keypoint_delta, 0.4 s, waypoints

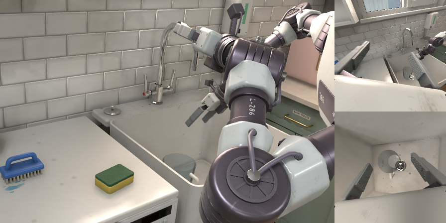R 182 614 1325, -47 86 21, 63 16 76, 104. L 96 201 877, -34 7 94, 88 37 29, 104. Camera 942, 4 41 91, 99 -11 0

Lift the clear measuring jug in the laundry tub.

R452583496526528521559508491 L500500500500500500500500501
